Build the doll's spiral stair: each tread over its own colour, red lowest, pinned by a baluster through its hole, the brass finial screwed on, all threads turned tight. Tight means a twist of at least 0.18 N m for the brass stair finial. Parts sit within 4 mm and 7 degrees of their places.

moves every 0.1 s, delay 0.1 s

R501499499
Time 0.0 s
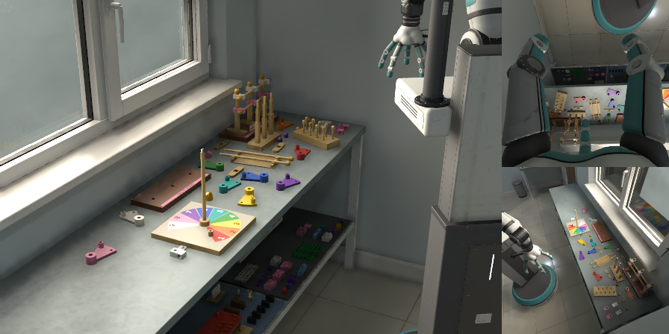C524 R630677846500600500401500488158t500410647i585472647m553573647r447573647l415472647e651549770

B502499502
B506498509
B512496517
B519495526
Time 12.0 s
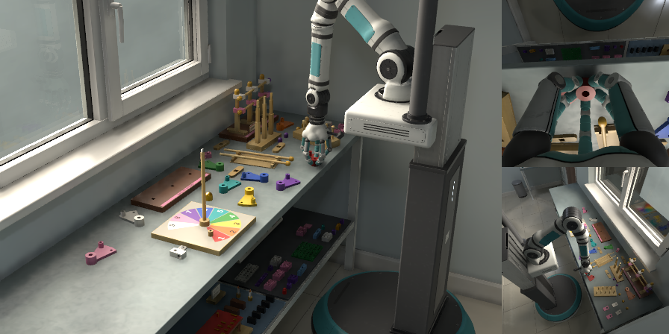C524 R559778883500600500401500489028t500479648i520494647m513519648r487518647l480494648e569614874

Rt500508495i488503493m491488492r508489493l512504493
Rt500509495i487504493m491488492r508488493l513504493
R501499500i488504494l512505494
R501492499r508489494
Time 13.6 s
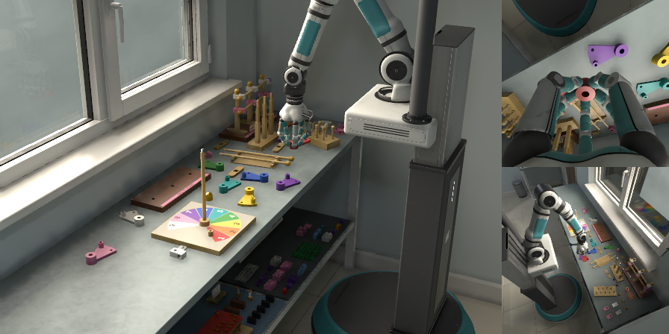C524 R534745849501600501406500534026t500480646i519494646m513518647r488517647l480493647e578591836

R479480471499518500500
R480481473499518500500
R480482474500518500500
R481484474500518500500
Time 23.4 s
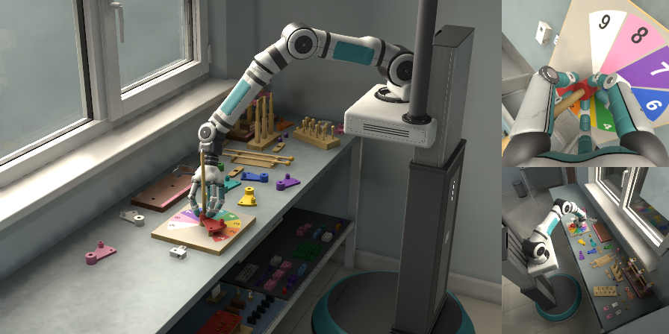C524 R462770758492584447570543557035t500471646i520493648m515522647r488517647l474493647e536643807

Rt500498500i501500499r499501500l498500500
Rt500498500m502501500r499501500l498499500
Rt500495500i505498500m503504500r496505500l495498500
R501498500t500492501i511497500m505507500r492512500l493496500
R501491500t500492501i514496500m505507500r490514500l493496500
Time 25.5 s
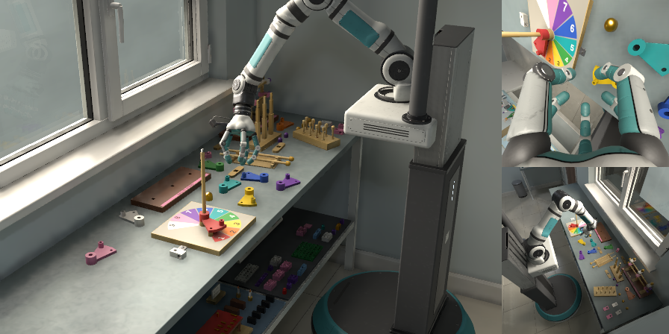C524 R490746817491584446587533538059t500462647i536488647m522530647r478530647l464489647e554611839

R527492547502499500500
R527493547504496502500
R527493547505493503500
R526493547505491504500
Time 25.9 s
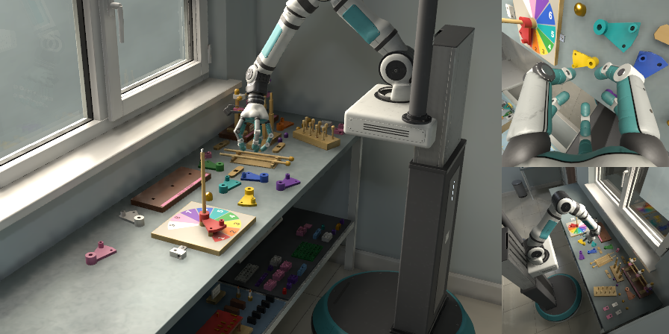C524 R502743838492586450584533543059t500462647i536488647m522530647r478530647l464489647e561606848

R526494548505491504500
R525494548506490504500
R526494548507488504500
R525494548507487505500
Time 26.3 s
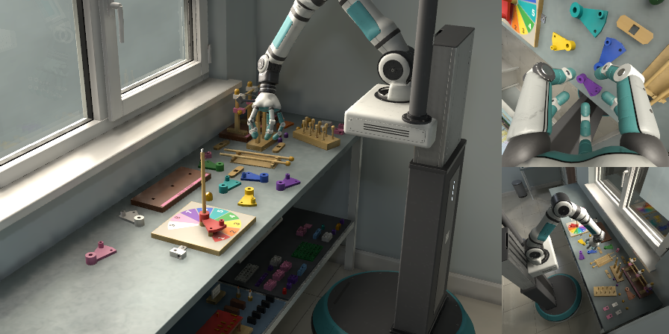C524 R513741859493590456574534558059t500462647i536488647m522530647r478530647l464489647e569603856

R525495548507486505500
R524496549507485505500
R523496549507485505500
R523497548507484505500
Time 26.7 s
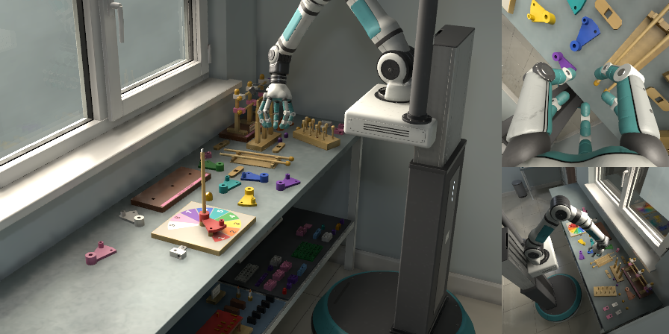C524 R523740881494593463556533576059t500462647i536488647m522530647r478530647l464489647e575601863

R522498548507484505500
R520499547507484504500
R519499545507483504500
R518500544507483504500
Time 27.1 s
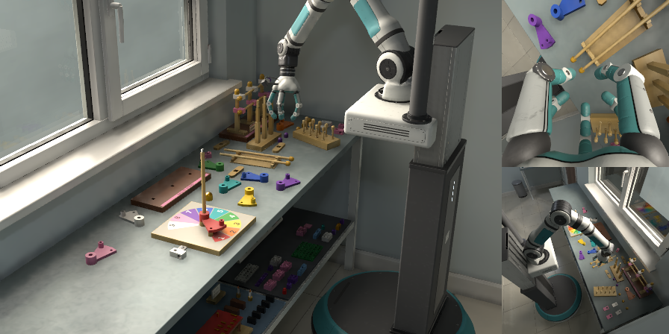C524 R532739902495596471533528590059t500462647i536488647m522530647r478530647l464489647e580603869

R517501544507483503500
R516502544506483503500
R515503543506483503500
R513504543506483503500
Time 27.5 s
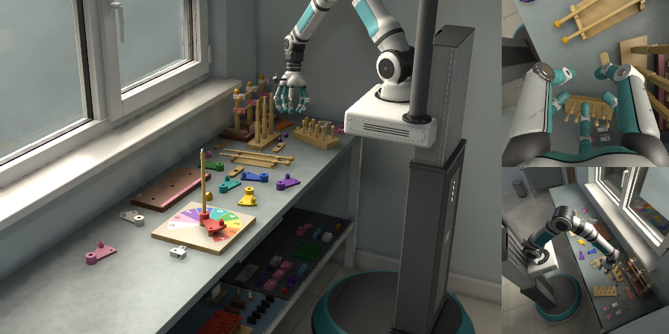C524 R539740921497598479507521597059t500462647i536488647m522530647r478530647l464489647e583606877

R512506542506483502500
R510507542506483502500
R507509542506483502500
R505511542506483501500
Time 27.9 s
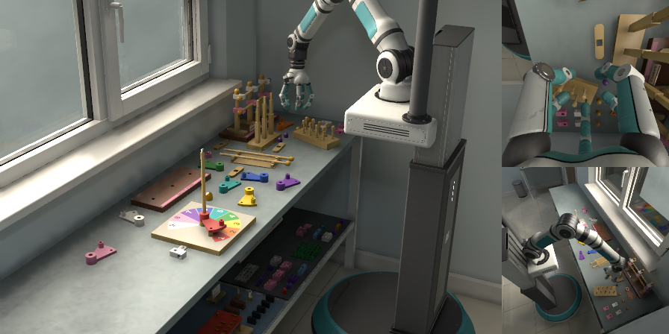C524 R543744941498599486481513597059t500462647i536488647m522530647r478530647l464489647e584613885

R503514541505483501500
R499517540505483501500
R495519539505483501500
R490522536505482501500
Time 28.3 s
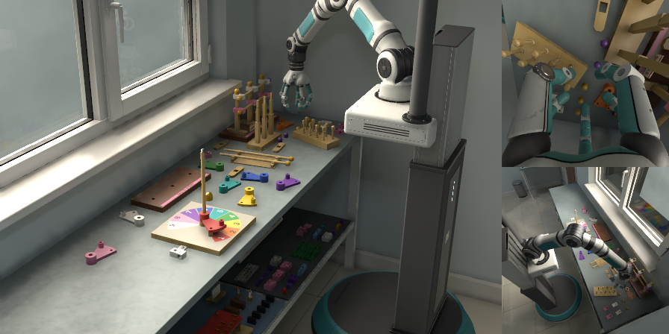C524 R543751959499600493456506589059t500462647i536488647m522530647r478530647l464489647e582626893

R486525532504482501500
R483526527504483501500
R481526523504485500500
R481523516503488500500
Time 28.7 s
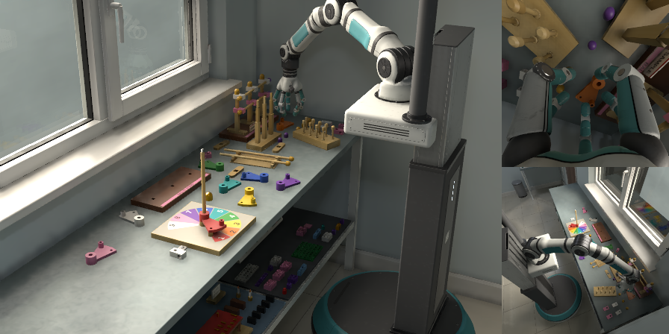C524 R535763972500600497434502575059t500462647i536488647m522530647r478530647l464489647e577644900

R484519511503490500500
R489513507502493501500
R493507503501496501500
R497502500
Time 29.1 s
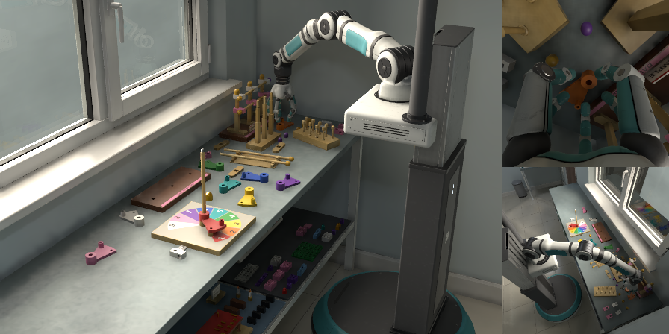C524 R530770976500600499426500567059t500462647i536488647m522530647r478530647l464489647e575655901

R499500499
hold
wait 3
R500498498
hold
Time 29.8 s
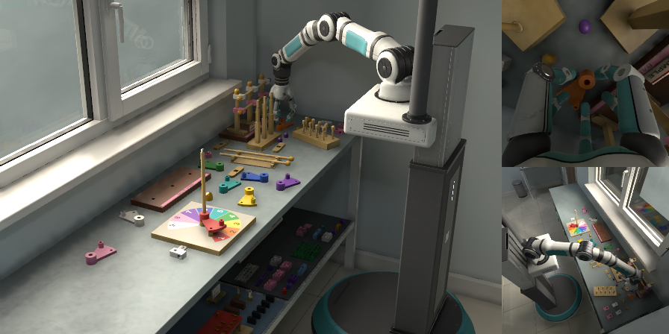C524 R530770976500600500426500567059t500462647i536488647m522530647r478530647l464489647e575655901

hold
R500499499
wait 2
R500503499t500504500i496502500m498497500r502497500l505501500
R500508498501499500500t500507500i492503500m496494500r504494500l508502500
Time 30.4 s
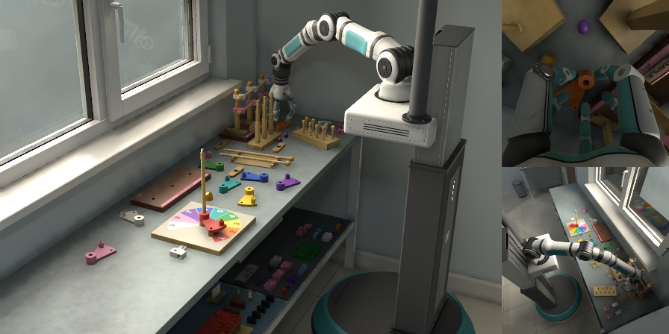C524 R529770976500600500426500567059t500463647i536488647m522530647r478530647l464489647e574655901

R499513498t500510500i490504500m494492500r506492500l511503500
R499515499t500511500i489504499m493491500r507491500l511504499
R500514499500500500500t500511500i489504499m493490500r507490500l511504499
R501510499t500511500i489503500m493490500r507490500l506502500
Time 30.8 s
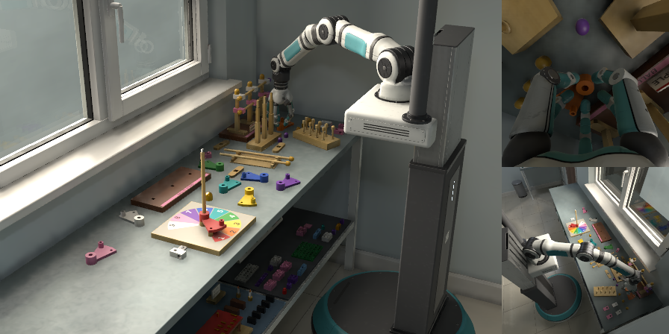C524 R529776975500600500425500567036t500475647i524492647m516522647r484522647l476492647e574660901

R501504499t500505500i495501500m497495500r504495500l505502500
Rt500501499i497501498m498498498r502497498l503501498
Rt500505497i493503495m495494495r505494495l508502496
Rt500508495i488504493m493490493r508490493l512503493
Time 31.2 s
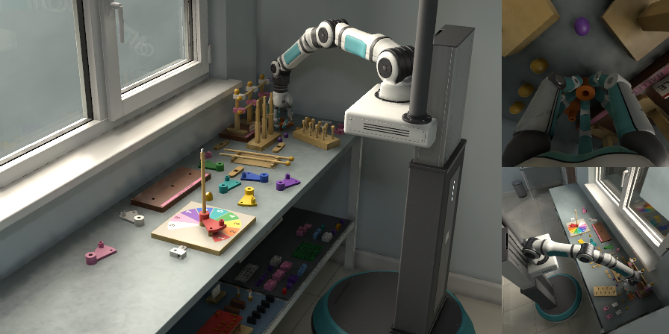C524 R529778976500600501425500567027t500479647i521493647m513517647r487518648l479494647e574661901

Rt500509495i486505493m492489493r509488493l513504493
R501499498
R502493498r508489494l512503494
R504483497t500507497i489504495m493491495r507491495l511502495
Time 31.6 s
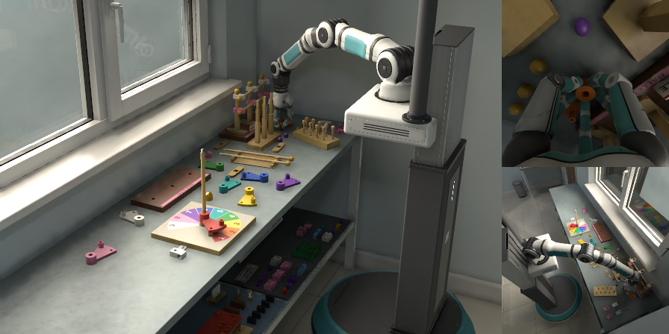C524 R529778975500600500425500567025t500480646i520494647m512517647r487517647l480494646e574660901

R509470493500501500500t500506498i491503496m494493496r506492496l509502496
R514461487
R516454483t500507497i490504495m494492496r507492495
R514451480t500508496i489504494m493491495r508491494l511503495
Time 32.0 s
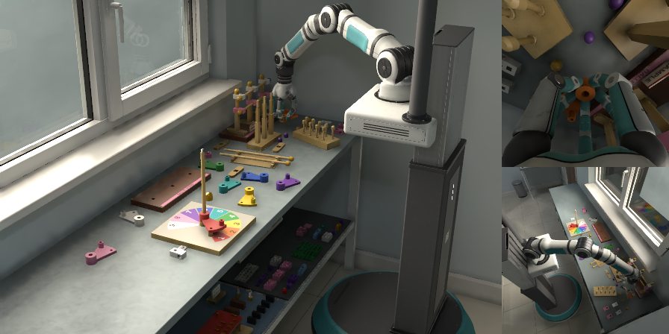C524 R534762971500600501426499567026t500480647i520493647m512517647r487517647l480494647e577641898

R510450479i487504493m493490494r509490493l512503494
R507451477t500509495m492489493l513503493
R504451474499501499500
R501453472499504499500m492490494l513503494
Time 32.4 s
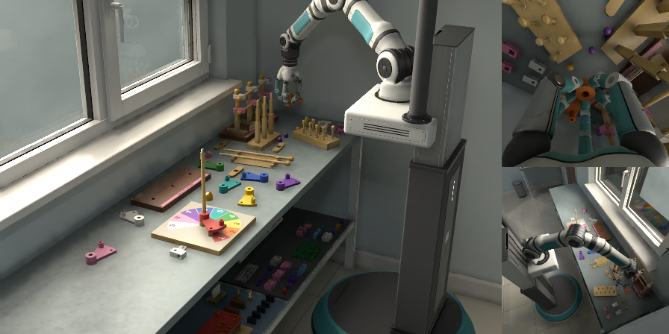C524 R538741961500600501426500568025t500480646i520493647m512517647r487517647l480494646e581620889

R498455470500510500500
R496458467500515500500
R493464466499517500500
R492469466499518500500
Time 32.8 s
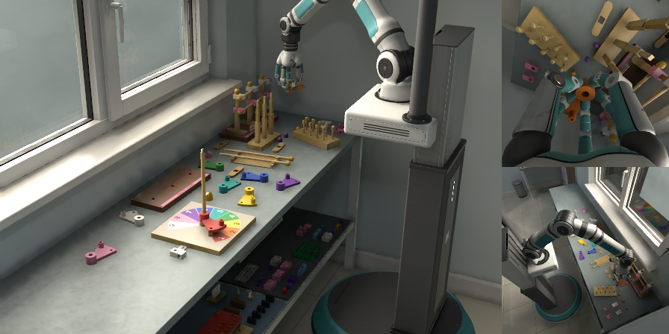C524 R536723947500600501441499581025t500480646i520493647m512517647r487517647l480494647e584605876

R491474466499518500500
R491477466500518500500
R490480466500518500500
R490482466499518500500
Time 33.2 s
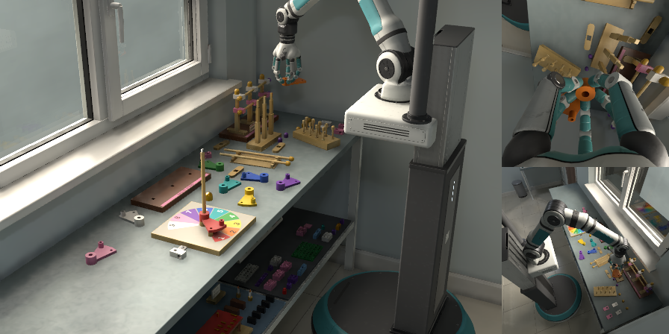C524 R531713932500600501466499594025t500480646i520493647m512517647r487517647l480494647e587596865

R490485466499518500500
R490488466500518500500
R490489466500518500500
R490490466499518500500i487505494m493490494r509490494l513502494
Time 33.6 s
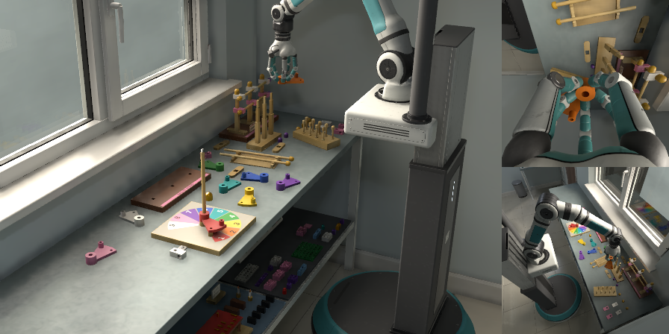C524 R526708917500600501493499600025t500480646i520493647m512517647r487517647l480494647e588591856

R491491466499517500500
R491492465500517500500
R491493464500518501500t500507497i489505494m494491495r508492495l511502495
R491494463500518501500t500506497i490504494m494492495r508493495l510501495
